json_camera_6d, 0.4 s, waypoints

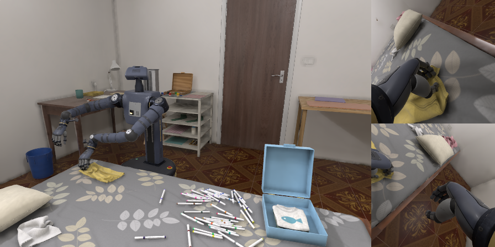R -937 154 1733, -1 96 27, -16 27 -95, 34, tips 15 22 124, 21 71 125, 4 71 125, -13 72 122, -27 74 109. L -735 325 1683, 9 97 21, 49 -23 84, 23, tips 16 -34 121, 21 -71 125, 4 -73 124, -13 -73 122, -27 -75 109. Base. Camera 791, 0 -96 -28
{"right": {"position": [-0.937, 0.154, 1.733], "rotation": [0.987, 0.049, -0.154, -0.161, 0.267, -0.950], "gripper": 0.034, "thumb": [0.015, 0.022, 0.124], "index": [0.021, 0.071, 0.125], "middle": [0.004, 0.071, 0.125], "ring": [-0.013, 0.072, 0.122], "little": [-0.027, 0.074, 0.109]}, "left": {"position": [-0.735, 0.325, 1.683], "rotation": [-0.866, -0.029, 0.499, 0.491, -0.230, 0.840], "gripper": 0.023, "thumb": [0.016, -0.034, 0.121], "index": [0.021, -0.071, 0.125], "middle": [0.004, -0.073, 0.124], "ring": [-0.013, -0.073, 0.122], "little": [-0.027, -0.075, 0.109]}, "base": [0.000, 0.000, 0.000]}

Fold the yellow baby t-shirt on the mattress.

{"right": {"position": [-0.937, 0.154, 1.733], "rotation": [0.987, 0.049, -0.154, -0.161, 0.268, -0.950], "gripper": 0.034, "thumb": [0.015, 0.022, 0.124], "index": [0.021, 0.071, 0.125], "middle": [0.004, 0.071, 0.125], "ring": [-0.013, 0.072, 0.122], "little": [-0.027, 0.074, 0.109]}, "left": {"position": [-0.735, 0.325, 1.683], "rotation": [-0.866, -0.029, 0.499, 0.491, -0.230, 0.840], "gripper": 0.048, "thumb": [0.015, -0.016, 0.124], "index": [0.021, -0.080, 0.125], "middle": [0.004, -0.078, 0.125], "ring": [-0.013, -0.078, 0.122], "little": [-0.027, -0.080, 0.109]}, "base": [0.000, 0.000, 0.000]}
